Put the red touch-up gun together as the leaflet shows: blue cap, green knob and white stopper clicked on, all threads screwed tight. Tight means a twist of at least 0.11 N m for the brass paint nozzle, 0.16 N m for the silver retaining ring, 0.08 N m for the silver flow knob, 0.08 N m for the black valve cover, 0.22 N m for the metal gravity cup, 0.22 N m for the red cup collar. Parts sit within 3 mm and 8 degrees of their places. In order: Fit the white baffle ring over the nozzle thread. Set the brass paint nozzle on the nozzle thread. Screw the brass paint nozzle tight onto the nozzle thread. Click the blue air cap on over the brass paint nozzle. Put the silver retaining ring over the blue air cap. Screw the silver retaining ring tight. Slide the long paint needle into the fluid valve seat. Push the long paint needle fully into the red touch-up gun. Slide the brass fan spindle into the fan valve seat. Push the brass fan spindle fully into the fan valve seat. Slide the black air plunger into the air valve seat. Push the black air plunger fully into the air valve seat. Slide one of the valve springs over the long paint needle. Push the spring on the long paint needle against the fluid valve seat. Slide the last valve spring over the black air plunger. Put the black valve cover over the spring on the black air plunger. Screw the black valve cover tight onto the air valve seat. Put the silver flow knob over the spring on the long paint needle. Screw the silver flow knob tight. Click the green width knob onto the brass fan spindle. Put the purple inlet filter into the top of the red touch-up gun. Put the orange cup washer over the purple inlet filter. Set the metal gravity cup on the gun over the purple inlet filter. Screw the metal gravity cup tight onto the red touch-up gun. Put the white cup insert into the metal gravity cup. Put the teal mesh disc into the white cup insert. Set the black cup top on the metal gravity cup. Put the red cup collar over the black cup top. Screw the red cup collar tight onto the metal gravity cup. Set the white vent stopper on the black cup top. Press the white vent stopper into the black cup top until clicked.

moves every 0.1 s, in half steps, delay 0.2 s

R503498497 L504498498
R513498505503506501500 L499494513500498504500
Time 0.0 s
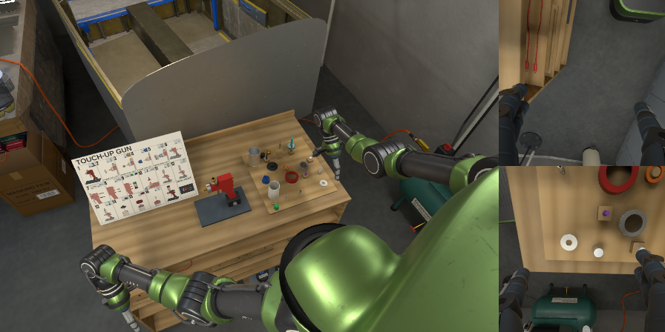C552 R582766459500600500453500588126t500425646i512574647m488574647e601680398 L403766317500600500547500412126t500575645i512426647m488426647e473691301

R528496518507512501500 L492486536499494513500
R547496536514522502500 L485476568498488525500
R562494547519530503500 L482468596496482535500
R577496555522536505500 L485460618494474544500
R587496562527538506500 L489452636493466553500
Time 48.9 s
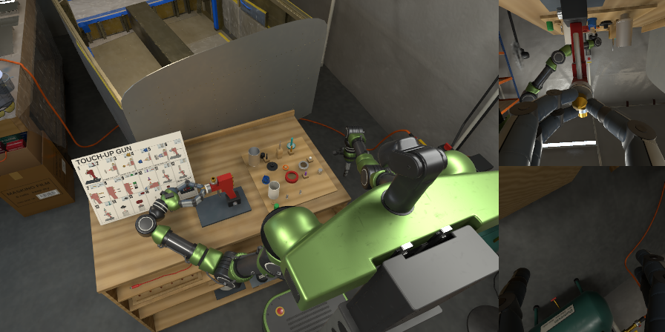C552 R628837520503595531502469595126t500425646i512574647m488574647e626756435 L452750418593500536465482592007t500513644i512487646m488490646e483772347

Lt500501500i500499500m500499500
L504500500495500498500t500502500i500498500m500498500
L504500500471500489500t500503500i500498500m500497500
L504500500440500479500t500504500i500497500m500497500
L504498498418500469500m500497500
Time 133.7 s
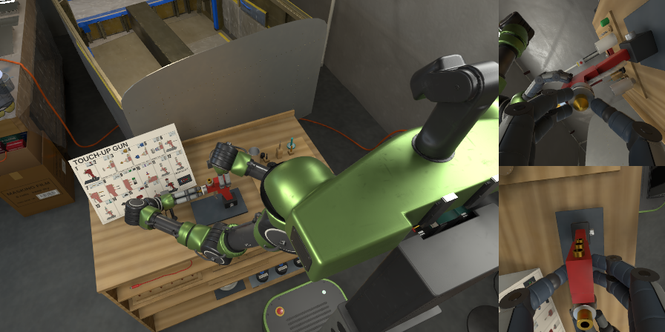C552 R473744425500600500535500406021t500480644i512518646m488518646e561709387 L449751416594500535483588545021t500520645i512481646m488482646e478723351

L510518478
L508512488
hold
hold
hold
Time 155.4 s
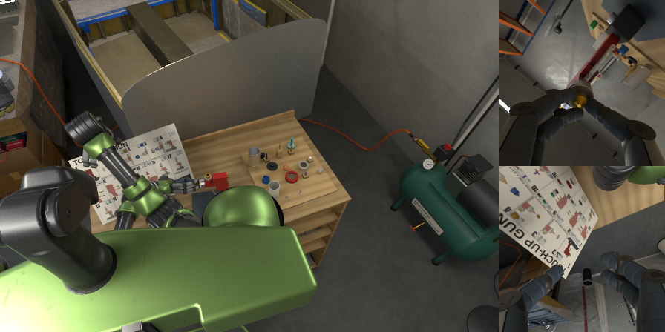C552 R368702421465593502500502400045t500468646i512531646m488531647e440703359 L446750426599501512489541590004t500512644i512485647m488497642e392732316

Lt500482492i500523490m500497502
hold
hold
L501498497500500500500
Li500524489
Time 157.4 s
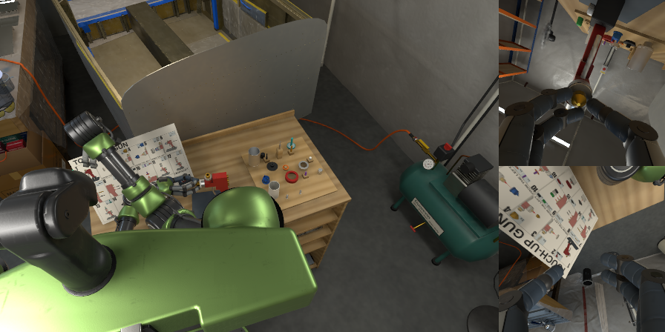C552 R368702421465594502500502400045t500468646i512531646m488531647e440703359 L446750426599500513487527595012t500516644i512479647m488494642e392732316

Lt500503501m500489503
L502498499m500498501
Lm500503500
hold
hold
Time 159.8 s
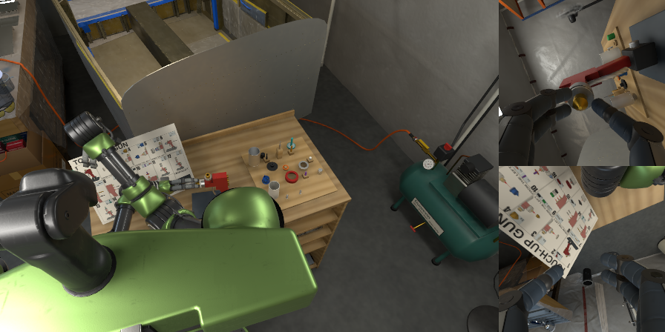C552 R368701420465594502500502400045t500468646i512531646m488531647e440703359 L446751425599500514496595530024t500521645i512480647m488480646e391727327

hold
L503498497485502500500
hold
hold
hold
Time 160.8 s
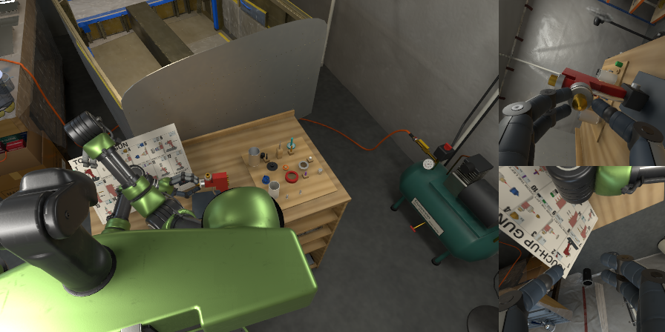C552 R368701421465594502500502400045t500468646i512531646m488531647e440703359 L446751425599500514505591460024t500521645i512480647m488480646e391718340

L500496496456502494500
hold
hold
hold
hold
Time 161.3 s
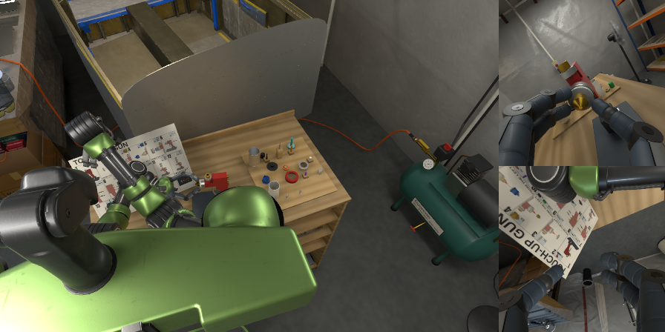C552 R368702421465594502500502400045t500468646i512531646m488531647e440703359 L446751425599500513510564424024t500521645i512480647m488480646e390711348

L502498495t500498500i500502500m500501500
Lt500491497i500507498m500506498
Lt500497499i500502499m500502499
L502498495t500491497i500508498m500508498
Lt500500501i500500501m500500501
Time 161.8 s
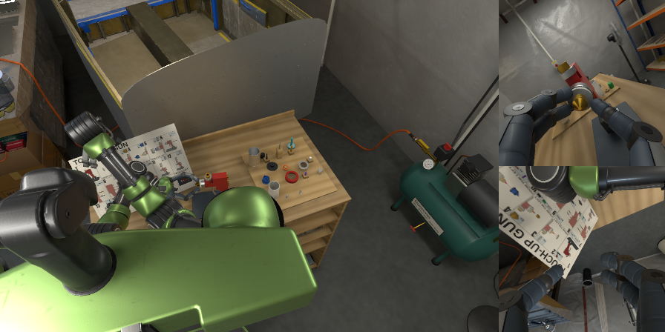C552 R368702421465594502500502400045t500468646i512531646m488531647e440703359 L446751424599500513510564424016t500516644i512483646m488483646e390712348

Lt500494498i500505499m500504499
Lt500506502i500497501m500498501
Lt500507502i500497501m500498501
Li500496501
Lt500502501
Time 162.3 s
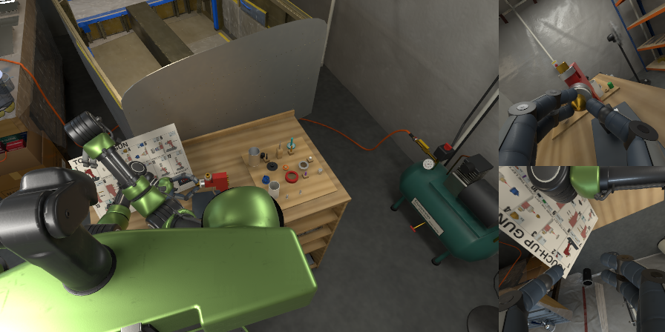C552 R368702421465594502500502400045t500468646i512531646m488531647e440703359 L446751424599500513510564424016t500517645i512485646m488483646e390712347

Lt500495500i500504500m500505500
hold
Lt500494500m500506500
Lt500495500i500504500m500500499
Lt500493497i500504498m500507497
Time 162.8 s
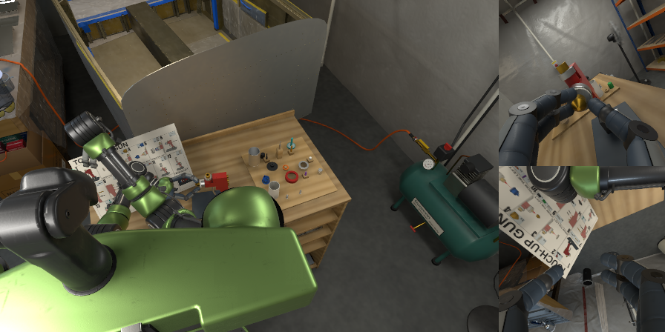C552 R368702421465594502500502400045t500468646i512531646m488531647e440703359 L446751424599500513510564424012t500515646i512486646m488484647e390712348

Lt500486492i500510495m500514494
Lt500482490i500514494m500518493
hold
Li500513495m500518493
Lt500483491
L501498497512500503500
L501500497533500505500t500480489i500515493m500520491
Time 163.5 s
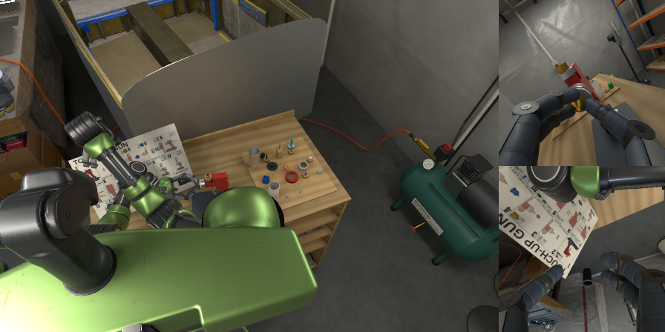C552 R368702421465593502500502400045t500468646i512531646m488531647e440703359 L446751424599500513510564424007t500512644i512489645m488486646e390712347

L501500497554500509500t500483491i500512494m500517492
L499500498565500508500t500481490i500514494m500518492
L499500498570500510500t500479489i500515493m500521491
L499500498570500510500t500476486i500517492m500523489
L499498498563500509500t500475486i500519491m500523489
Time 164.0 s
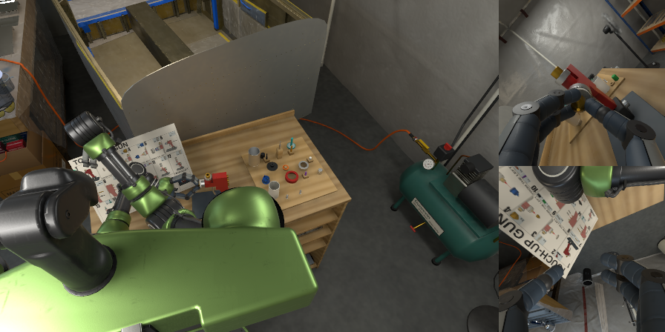C552 R368702421465593502500502400045t500468646i512531646m488531647e440703359 L446751424599500513506586450006t500511644i512489645m488487646e391718340

L500498496549500507500i500520490
L500498496535500504500t500476486i500521489
L500498496528500503500
L500498496526500504500
L500498496526502504500
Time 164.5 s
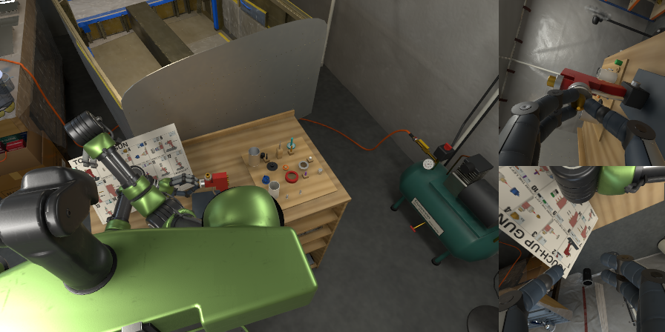C552 R368702421465593502500502400045t500468646i512531646m488531647e440703359 L446752425599501514502598481006t500511643i512488645m488487646e391723334

L502496495526502504500
L502496495525500502500
L502496495525500502500
L502498495525500502500
L502496495526500504500t500477488i500523489
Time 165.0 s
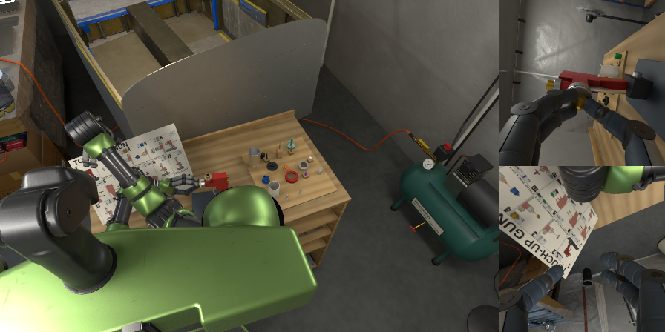C552 R368702421465594502500502400045t500468646i512531646m488531647e440703359 L446752425599501514500600498006t500510643i512487646m488487646e391725331

L502498495526500504500
L502498495535502504500t500478488i500524488
L504498494546502506500
L504498494548502505500t500480489i500526486
hold
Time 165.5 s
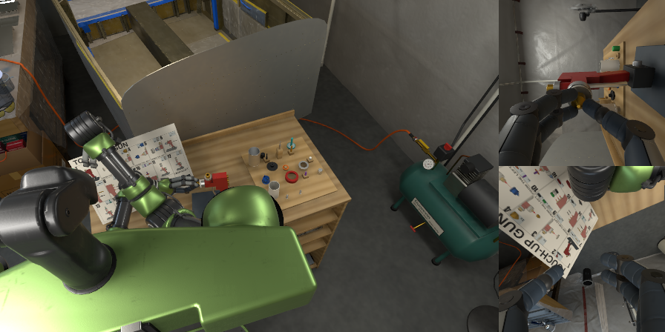C552 R368702421465594502500502400045t500468646i512531646m488531647e440703359 L446752425599501513496598519004t500509642i512486646m488489646e391726327

L506500493518500501500
Lt500483492i500526486m500517491
Lt500487495i500523488m500514493
L506500493500502500500t500491497i500520490m500511494
Lt500495499i500518492m500507496
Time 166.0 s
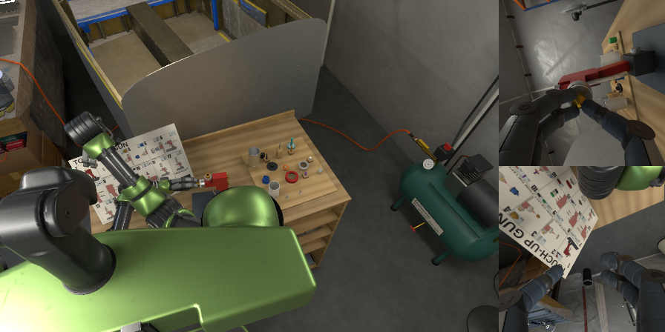C552 R367702421465594502500502400045t500468646i512531646m488531647e440703359 L445751425599501514495594534003t500508642i512486646m488491646e391728325

Lt500498501i500514494m500504498
L504498498500500500500t500501502i500510496m500501499
Lt500500501i500501500m500499500
hold
Lt500499499
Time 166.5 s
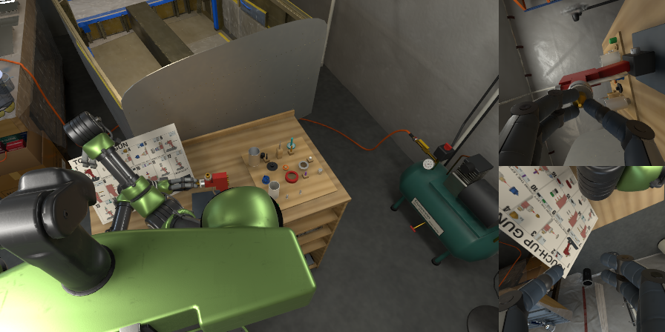C552 R367702420465594502500502400045t500468646i512531646m488531647e440703359 L445751425599501514495594534005t500511644i512488645m488490645e391728325

L504500498500500500500
L504498498t500498500i500503500m500501500
Li500503499
hold
L502498499i500503499m500502500
hold
L504498498t500498499m500502499
Li500504499
Lm500502499
Li500502500m500501500
Lt500499500i500499500m500500501
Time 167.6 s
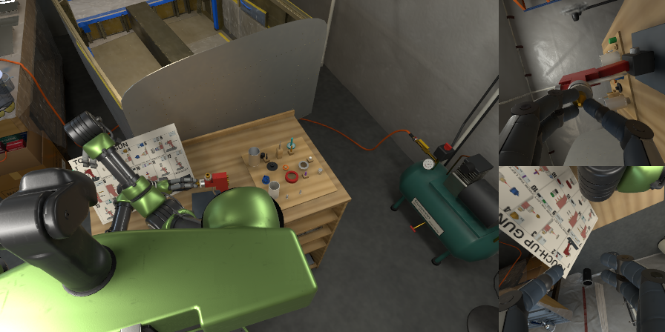C552 R367702421465594502500502400045t500468646i512531646m488531647e440703359 L445751425599501514495594534005t500511644i512488646m488490646e391728325

Lt500501500i500498500m500498500
Lt500503500i500497500m500497500
Lt500504500i500496500m500495500
Lt500506500i500494500m500493500
Lt500506501i500494500
Li500496500m500496500
Lt500503501i500499501m500498501
hold
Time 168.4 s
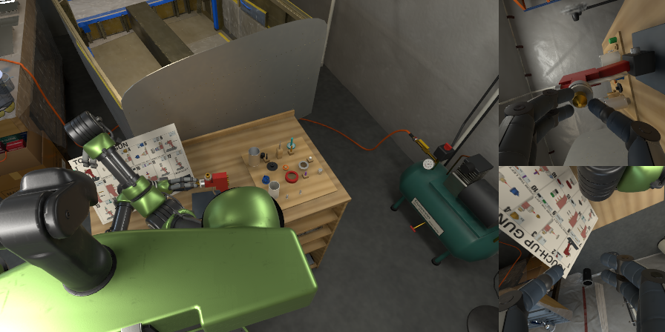C552 R368701421465594502500502400045t500468646i512531646m488531647e440703359 L445751425599501514494594534020t500518645i512481646m488482646e391728325

L503500497481502497500
L508500494441502491500
L512500492399500486500
L510498493374500484500
L506498493386500485500
L502496495426502491500
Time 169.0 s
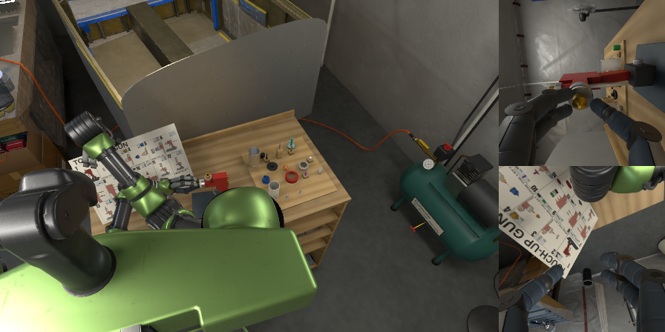C552 R368701421465594502500502400045t500468646i512531646m488531647e440703359 L446751424599500514500600499021t500519645i512481647m488481647e391724332

L500498496
hold
hold
L501498497500500500500
hold
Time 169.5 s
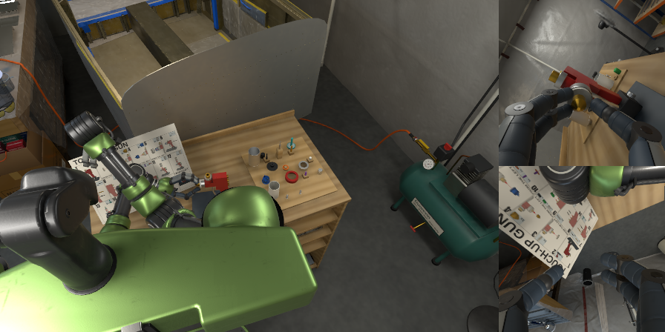C552 R368702421465594502500502400045t500468646i512531646m488531647e440703359 L446751424599501513505591458021t500519645i512481647m488481647e391719339

hold
L504500500
L505500502
L506500499
hold
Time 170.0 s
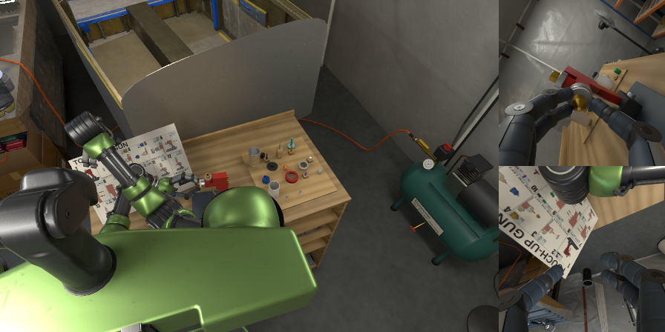C552 R368702421465594502500502400045t500468646i512531646m488531647e440703359 L446751424599500513505591458021t500519645i512481647m488481647e391719339

hold
Lt500496500i500506500m500505500
hold
Lt500496501i500501500m500505500
L504500498t500496500i500500499m500505500
Lt500499500i500504499m500502500
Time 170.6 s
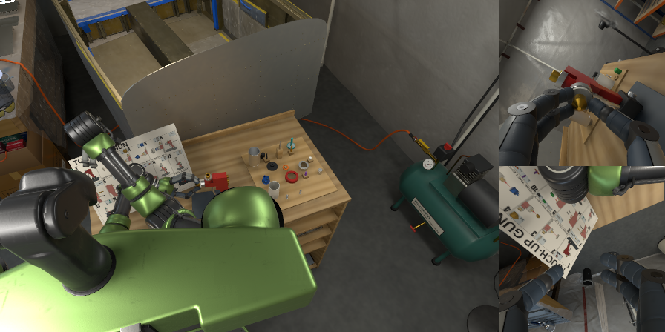C552 R367702421465594502500502400045t500468646i512531646m488531647e440703359 L446751424599500513505591458015t500515646i512482648m488485647e391719339

Lt500491496i500511496m500508497
Lt500483491i500519493m500515493
Lt500477487i500523490m500519491
hold
Li500524490
L504500498511500504500t500479489
L504500498529500507500
L504500498545500508500
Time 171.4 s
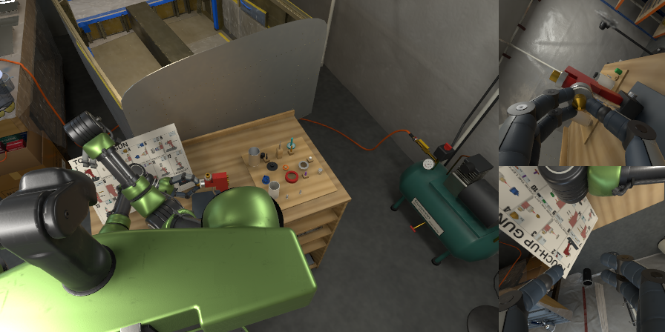C552 R367702421465594502500502400045t500468646i512531646m488531647e440703359 L446751425599499513506591458010t500513644i512483647m488488646e391719339

L504500498555500510500
L504500498560500511500m500514493
L504498498561500510500i500517493m500516493
L503498497561500510500
L503498497561502510500
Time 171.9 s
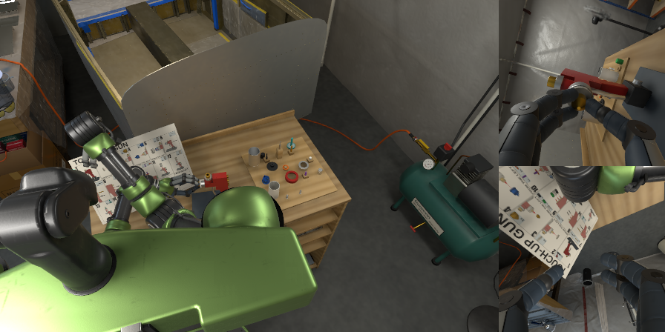C552 R368702421465594502500502400045t500468646i512531646m488531647e440703359 L446752425599500514501599490007t500512644i512487646m488489645e391724332

L503498497552500508500i500519492m500513494
L504498494533500505500
L504500494517500503500i500521491m500510495
hold
hold
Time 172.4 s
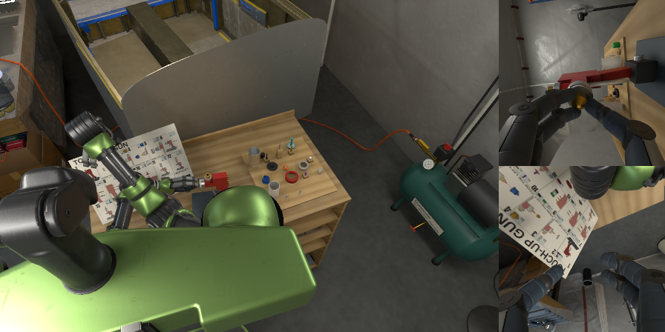C552 R368702421465594502500502400045t500468646i512531646m488531647e440703359 L446751426599500514497597524005t500512644i512485646m488493645e391727327

hold
L503498497500500500500
hold
hold
hold
L501498497500500500500
